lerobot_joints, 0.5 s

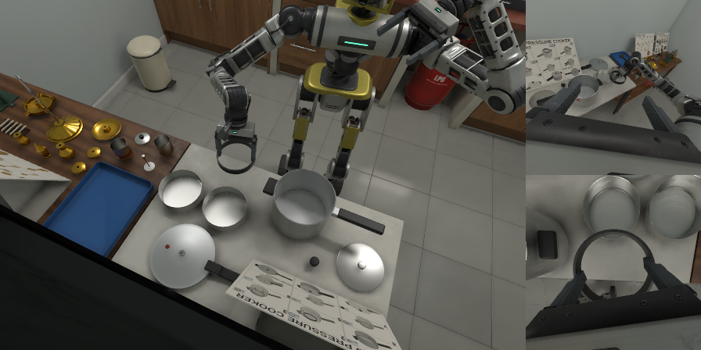R joints 42 50 -27 106 -123 103 27, 481 -314 159, 28 2 -96, 6 -100 0, 102. L joints 92 42 -23 137 -83 89 49, 286 71 498, 54 -72 -43, -79 -61 3, 110. Torso joints 418. Base. Camera 989 -122 941, -50 -10 -86, -22 98 2
{"right_j1.pos": 41.9, "right_j2.pos": 50.3, "right_j3.pos": -27.2, "right_j4.pos": 105.9, "right_j5.pos": -122.5, "right_j6.pos": 102.6, "right_j7.pos": 27.2, "right_grip.pos": 93, "left_j1.pos": 92.0, "left_j2.pos": 41.6, "left_j3.pos": -22.6, "left_j4.pos": 137.5, "left_j5.pos": -83.2, "left_j6.pos": 89.1, "left_j7.pos": 48.6, "left_grip.pos": 100, "t1.pos": 418.4, "forward.pos": 0.0, "left.pos": 0.0, "turn_left.pos": 0.0}

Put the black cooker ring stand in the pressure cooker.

{"right_j1.pos": 65.2, "right_j2.pos": 39.7, "right_j3.pos": -49.9, "right_j4.pos": 98.6, "right_j5.pos": -117.8, "right_j6.pos": 102.7, "right_j7.pos": 38.6, "right_grip.pos": 96, "left_j1.pos": 91.9, "left_j2.pos": 41.7, "left_j3.pos": -22.5, "left_j4.pos": 137.5, "left_j5.pos": -83.1, "left_j6.pos": 89.0, "left_j7.pos": 48.6, "left_grip.pos": 100, "t1.pos": 418.7, "forward.pos": 0.0, "left.pos": 0.0, "turn_left.pos": 0.0}
